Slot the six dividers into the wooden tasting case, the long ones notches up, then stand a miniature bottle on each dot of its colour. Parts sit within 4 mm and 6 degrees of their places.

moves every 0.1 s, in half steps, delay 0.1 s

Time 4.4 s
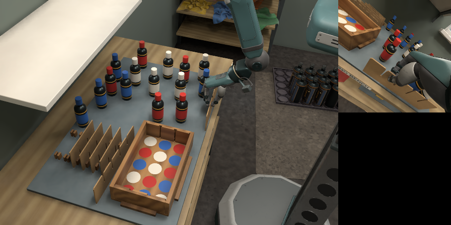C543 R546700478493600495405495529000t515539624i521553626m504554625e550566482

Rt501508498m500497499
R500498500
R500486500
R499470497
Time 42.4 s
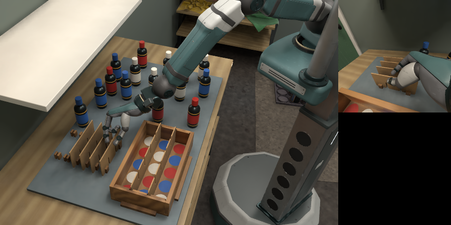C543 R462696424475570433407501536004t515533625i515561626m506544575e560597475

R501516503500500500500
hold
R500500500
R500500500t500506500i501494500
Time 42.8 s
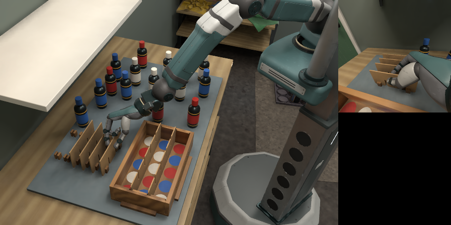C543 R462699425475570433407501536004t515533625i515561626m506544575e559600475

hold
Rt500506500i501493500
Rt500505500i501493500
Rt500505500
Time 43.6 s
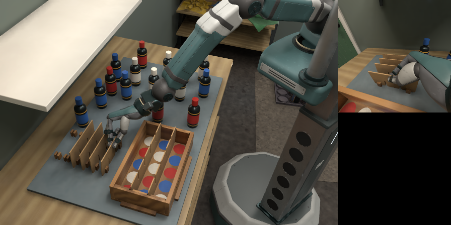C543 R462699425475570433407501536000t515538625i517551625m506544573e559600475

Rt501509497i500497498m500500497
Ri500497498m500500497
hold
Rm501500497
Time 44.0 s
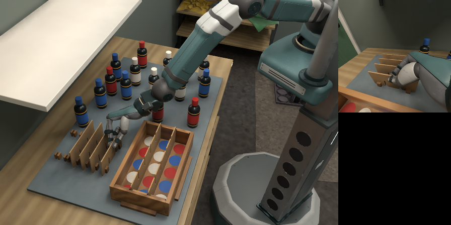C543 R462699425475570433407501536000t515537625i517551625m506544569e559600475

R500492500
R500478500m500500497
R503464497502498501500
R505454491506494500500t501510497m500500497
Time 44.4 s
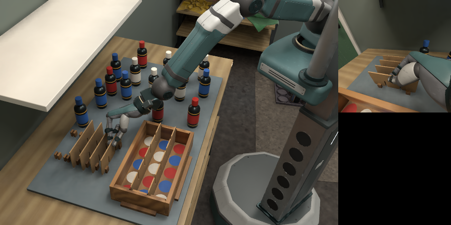C543 R462696425475570433407501536000t515537625i517551625m506544566e559599475

R510446480513488501500
R515442467521480502500
R518438460525476503500m500501498
R519434456526474504500
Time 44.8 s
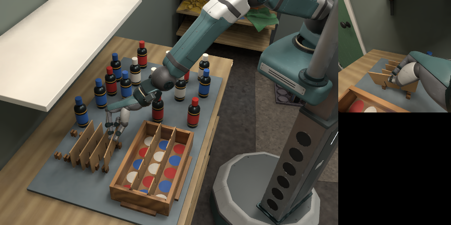C543 R464685420481577439403497526000t515537625i517551625m507544564e563591475

R521434457527472502500
R521434457527472502500
R521436457525472503500
R521438457525472503500
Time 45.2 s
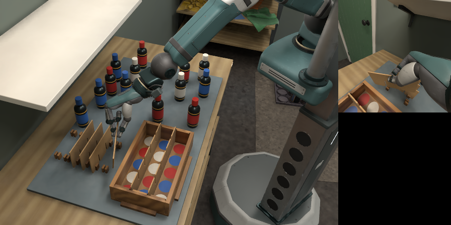C543 R469672412490587452400492505000t515537625i517551625m507545562e568583473

R523444457525472503500
R523452462524472505500
R528464466524472505500
R531476469524470505500
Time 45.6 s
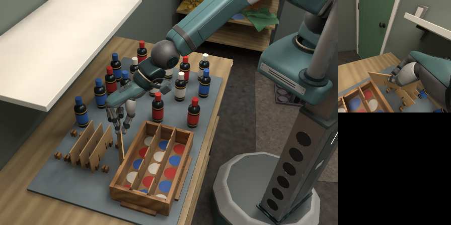C543 R474662404496594467402490483000t515537625i517551625m507545562e572579470

R534488472522470504500
R537500478522472504500
R541512484522472504500
R543524489522470504500
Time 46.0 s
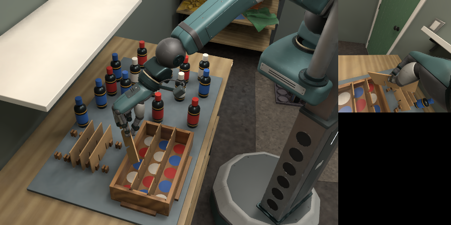C543 R481660400498598483408491461000t515537625i517551625m507545562e575578468

R542530492520474503500
R534528496515480501500
R524524499510486502500t502510497i500498499
R513518499
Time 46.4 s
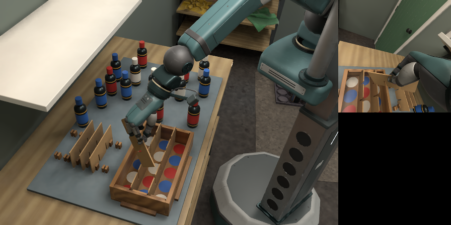C543 R488666399497600495416495445000t515537625i517551625m507545562e577577466

R506512500502496501500
hold
R500500500
hold
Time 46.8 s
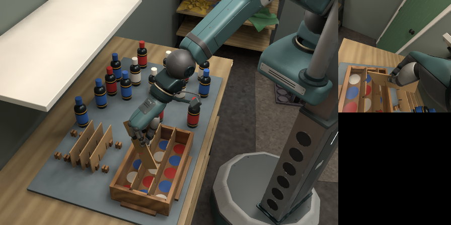C543 R489668399497600497418496443000t516538625i517551625m507545562e577577466

hold
hold
hold
hold
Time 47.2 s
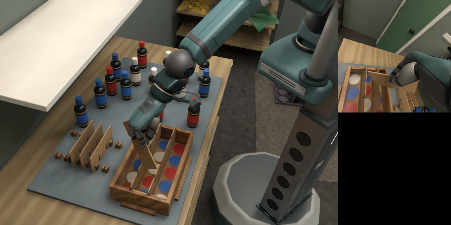C543 R489668399497600497418496443000t516538625i517551625m507545562e577577466

R500512500503500499500
R498522499503498497500
R496522500506494500500
R494514504507490503500
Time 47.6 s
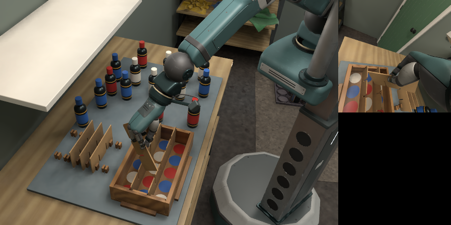C543 R489671399498600499418498442000t516538625i517551625m507545562e576579465

R492506510510486508500
R488502515511482511500
R483500515514480514500
R482502514513478516500
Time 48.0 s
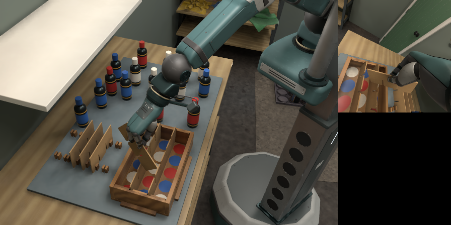C543 R487672401492599506425498433000t516538625i517551625m507545562e575580465

R482504512512478518500
R480506512512478518500
R479508511512480518500
R477510510512480520500
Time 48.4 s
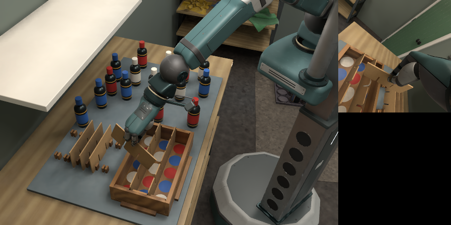C543 R482673404478597513438496422000t516538625i517551625m507545562e574581466

R477514510512480520500
R477516508511482521500
R476518506509482521500
R477520504509484521500
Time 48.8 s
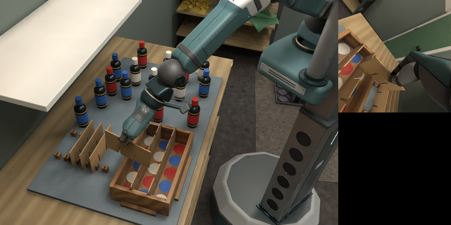C543 R477676406463591516450495414000t516538625i517551625m507545562e572583466

R482516502507488516500
R489510502504492512500
R494490500502496507500
R503474499
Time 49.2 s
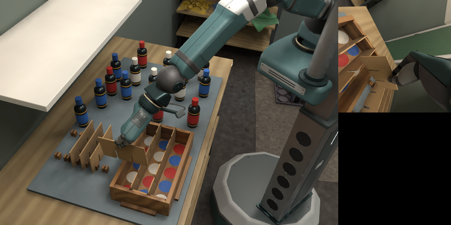C543 R473678406452586517457494410000t516538625i517551625m507545562e570586465

R521468485498498499500
R543478472499496497500
R558492460498494495500
R563502458498494495500
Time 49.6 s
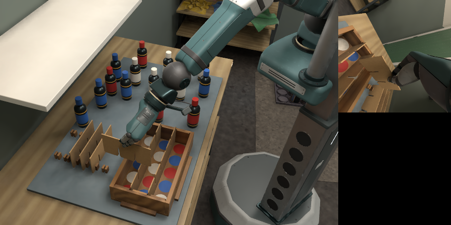C543 R478673402452587515460493409000t516538625i517551625m507545562e573582465

R559504458498494495500
R550504466497496497500
R535504475497498497500
R523502485499498497500
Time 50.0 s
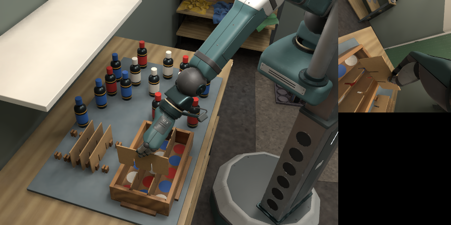C543 R490674394454588511463493407000t516538625i517551625m507545562e578579462

hold
hold
hold
hold
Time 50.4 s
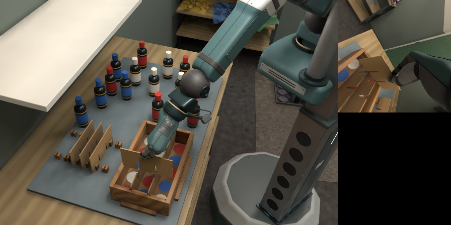C543 R491675393455589511463493407000t516538625i517551625m507545562e579579461

hold
hold
hold
hold
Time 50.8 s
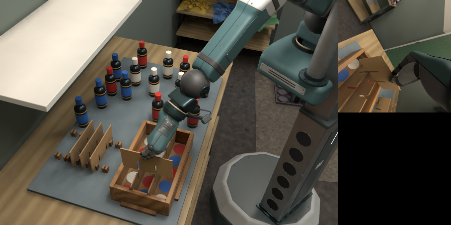C543 R491675393455589511463493407000t516538625i517551625m507545562e579579461

R502502501498498506500
R504504501496496509500
R504504501496496509500
R502502501497498507500
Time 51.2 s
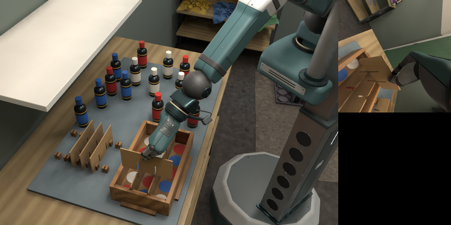C543 R492675393452587509465490407000t516538625i517551625m507545562e579578461

R502506501
R502508501
R500512500
R500516500
